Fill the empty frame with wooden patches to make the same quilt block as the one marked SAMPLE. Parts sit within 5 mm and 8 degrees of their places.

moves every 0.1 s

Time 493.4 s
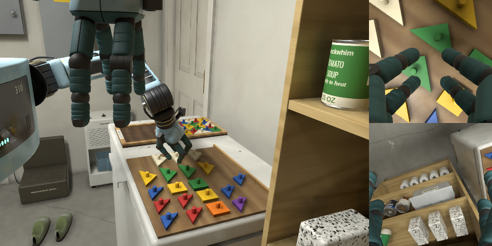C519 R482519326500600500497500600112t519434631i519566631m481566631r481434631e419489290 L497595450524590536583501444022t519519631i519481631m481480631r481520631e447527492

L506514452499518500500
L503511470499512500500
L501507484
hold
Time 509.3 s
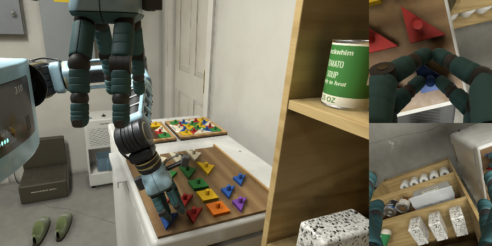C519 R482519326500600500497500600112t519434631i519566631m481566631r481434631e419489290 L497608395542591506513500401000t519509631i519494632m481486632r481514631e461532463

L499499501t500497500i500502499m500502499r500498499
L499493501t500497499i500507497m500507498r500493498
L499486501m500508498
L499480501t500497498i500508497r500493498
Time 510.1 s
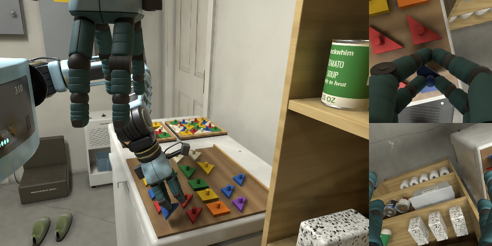C519 R482519326500600500497500600112t519434631i519566631m481566631r481434631e419489290 L497600395542591506513500401000t519508631i519496632m481488631r481512631e461528464

Lt500497499i500506497r500494498
hold
Lt500498499
L499496502
L498489507i500505497
L497484517
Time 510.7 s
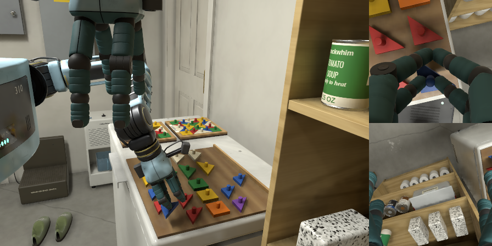C519 R482519326500600500497500600112t519434631i519566631m481566631r481434631e419489290 L497599396542591506513500401000t519508631i519496631m481488631r481512631e460528465

L495483533499500499500e489487532
L494486550i500505498
L492490568
L490494580t500498499
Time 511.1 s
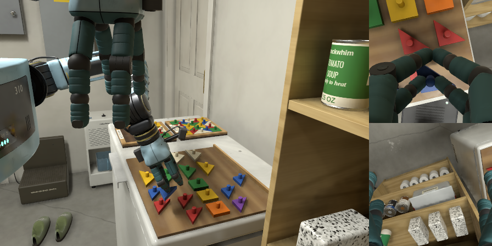C519 R482519326500600500497500600112t519434631i519566631m481566631r481434631e419489290 L496595406543590505513499401000t519508631i519496631m481488631r481512631e455524479

L489496586i500505498
L488499588
L488500589e434511567
L488501589i500504498e427516559
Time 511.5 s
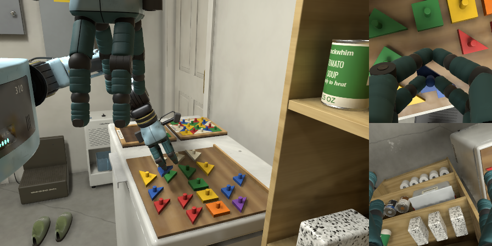C519 R482519326500600500497500600112t519434631i519566631m481566631r481434631e419489289 L492594433543590504512499401000t519509631i519496631m481488631r481512631e437527502

L488500588
L488500588t500498499
L488500588
L488501589
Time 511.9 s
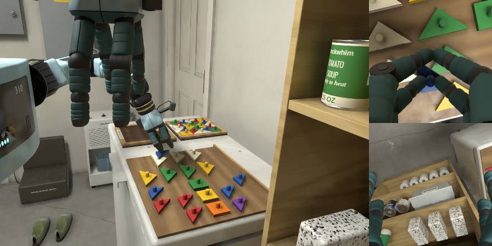C519 R482519326500600500497500600112t519434631i519566631m481566631r481434631e419489290 L487593465543590504512499401000t519509631i519496631m481488631r481512631e410535517

L488501589
L488501590
L488501590
L488501591e456519495
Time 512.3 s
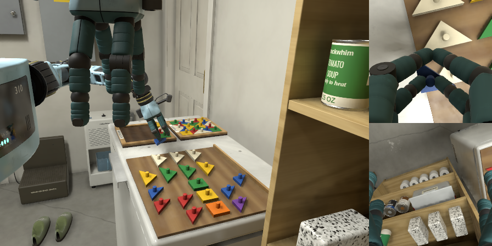C519 R482519326500600500497500600112t519434631i519566631m481566631r481434631e419489290 L483594493543590504512498401000t519509631i519496631m481488631r481512631e388545518

L488500591e467517494
L488500591e478512495
L488500590e486509496
L488502590e494505498
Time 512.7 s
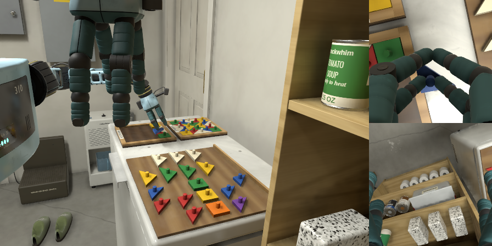C519 R482519327500600500497500600112t519434631i519566631m481566631r481434631e419489290 L478594522542590504512499401000t519509631i519496631m481488631r481512631e379549516

L488505589e502501500
L488509585t500499499e509497502
L490512576e514495503
L492512562
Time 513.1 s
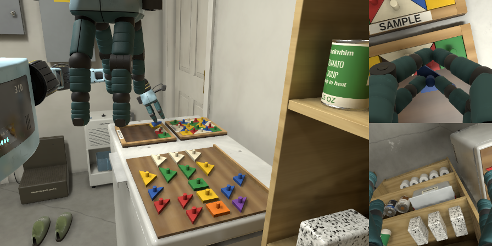C519 R482519327500600500497500600112t519434631i519566631m481566631r481434631e419489290 L475596546542591504512498401000t519509631i519496631m481488631r481512631e380549516

L493512545t500498499
L495509529
L497505516
L498502507
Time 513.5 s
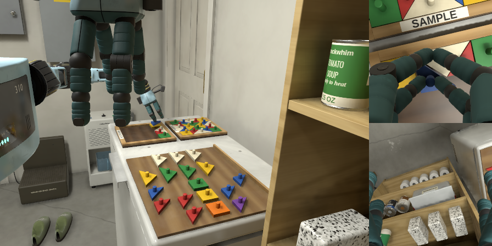C519 R482519327500600500497500600112t519434631i519566631m481566631r481434631e419489290 L472600561542591504513499401000t519509630i519496631m481488631r481512631e384547517

hold
hold
Li500503498
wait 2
L499498498
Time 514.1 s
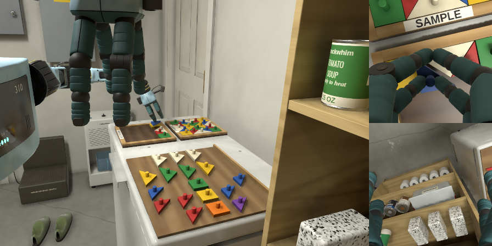C519 R482519327500600500497500600112t519434631i519566631m481566631r481434631e419489290 L472600561542590505513500401000t519509630i519496630m481488631r481512631e384547517

L499498497
hold
hold
hold
L500504498
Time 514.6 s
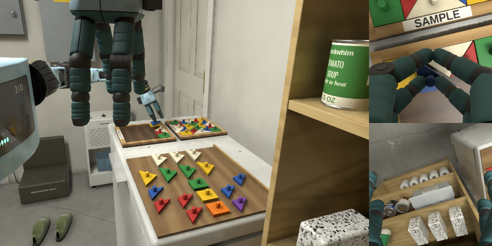C519 R482519327500600500497500600112t519434631i519566631m481566631r481434631e419489290 L472600561542591505513500401000t519509630i519496630m481488631r481512631e384547517

L500509498500501500500
L500512498
L499513499
L499512499
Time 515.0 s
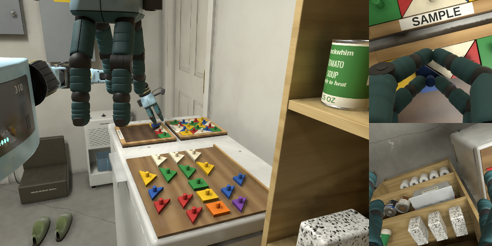C519 R482519327500600500497500600112t519434631i519566631m481566631r481434631e419489290 L473603561542591505512499401000t519509630i519496630m481488631r481512631e385547517

L499510499
L501508500
L503505502501500500500
L503504502
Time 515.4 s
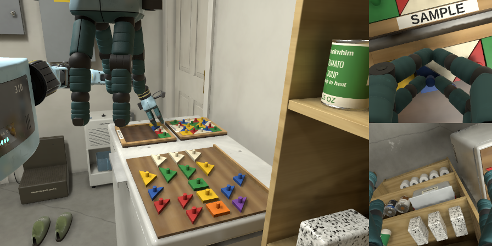C519 R482519327500600500497500600112t519434631i519566631m481566631r481434631e419489290 L473607561542591505512499401000t519509630i519496630m481488631r481512631e386547517

L502503502
hold
hold
hold
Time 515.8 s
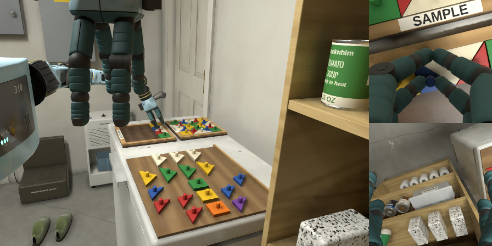C519 R482519327500600500497500600112t519434631i519566631m481566631r481434631e419489290 L474608562542591505512500401000t519509630i519496630m481488631r481512631e387546518

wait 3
Lt500502500i500498500m500503499r500497499
L499499499t500508501i500489501m500497500r500503500
Lt500512501i500484501m500493500r500507500
Li500486501m500492500r500507500
Lt500505500
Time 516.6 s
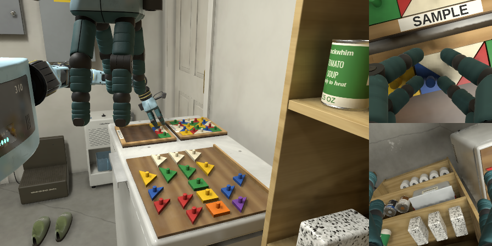C519 R482519327500600500497500600112t519434631i519566631m481566631r481434631e419489290 L474608562542591505512500401020t519520631i519483631m481483631r481517631e387546518

Lm500497500
Lr500501500
Lt500499500
Li500500499
L499497499i500501500
L499492499i500501500
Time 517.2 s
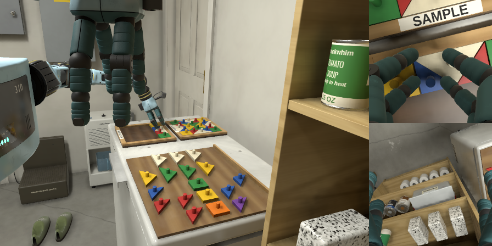C519 R482519327500600500497500600112t519434631i519566631m481566631r481434631e419489290 L474608562542591505512500401024t519520631i519480631m481480632r481520631e387546518

L499486498i500501500
L500478494500501500500
L502473487500502500500
L505471472500505500500e494505499
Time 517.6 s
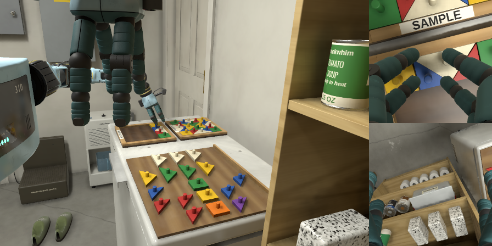C519 R482519327500600500497500600112t519434631i519566631m481566631r481434631e419489290 L474602560542591505511500401023t519520631i519480631m481480632r481520631e385546518

L509473454500508500500
L512478434500512500500
L515483419500515500500
L517490409499517500500e501500500
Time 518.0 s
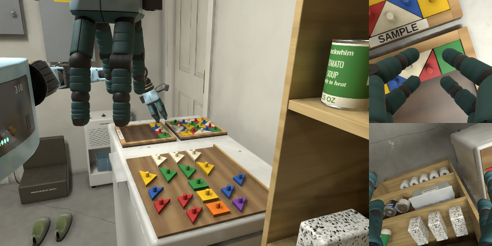C519 R482519327500600500497500600112t519434631i519566631m481566631r481434631e419489290 L478595543542591501500501400023t519520631i519480631m481480632r481520631e383547517

L518494404499518500500e507499501
L518497403499518500500
L518499402499518500500
L517500402499518500500
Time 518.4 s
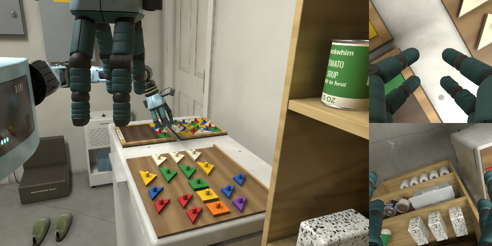C519 R482519327500600500497500600112t519434631i519566631m481566631r481434631e419489290 L485593516542591494484501401023t519520631i519480631m481480632r481520631e386546518

L517500401499518500500
L517500401499518500500
L517500402498518500500
L516500402498518500500
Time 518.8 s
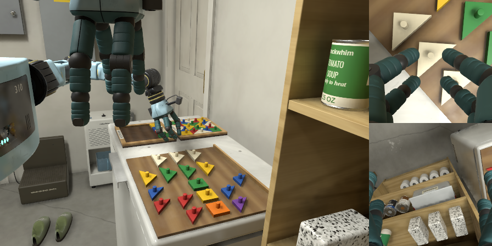C519 R482519327500600500497500600112t519434631i519566631m481566631r481434631e419489290 L493593482539591486463501407023t519520631i519480631m481480632r481520631e401539518

L516500402498518500500e568471480
L516500402499518500500e571470472
L516500402499518500500e572471463
L516500403499518500500
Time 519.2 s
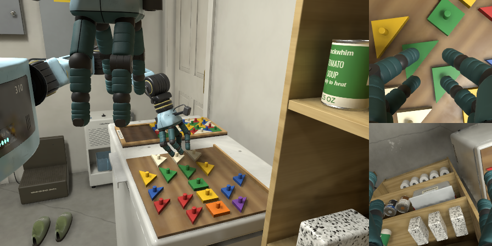C519 R482519326500600500497500600112t519434631i519566631m481566631r481434631e419489290 L500593451535591478446501416023t519520631i519480631m481480632r481520631e423529512

L517501403499518500500
L517504402499518500500
L516507403499518499500
L514511412499516499500e549502436
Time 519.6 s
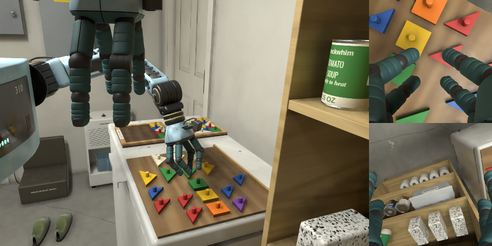C519 R482519326500600500497500600112t519434631i519566631m481566631r481434631e419489290 L507594421530591472430500428023t519520631i519480631m481480632r481520631e445525495

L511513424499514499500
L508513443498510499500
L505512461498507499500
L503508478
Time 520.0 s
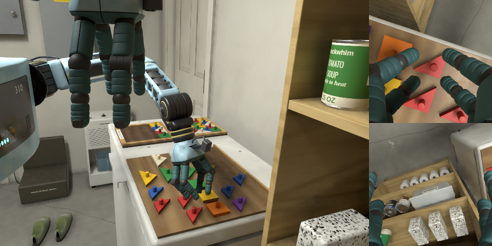C519 R482519326500600500497500600112t519434631i519566631m481566631r481434631e419489289 L511598401526591468422500437023t519520631i519480631m481480632r481520631e455527479

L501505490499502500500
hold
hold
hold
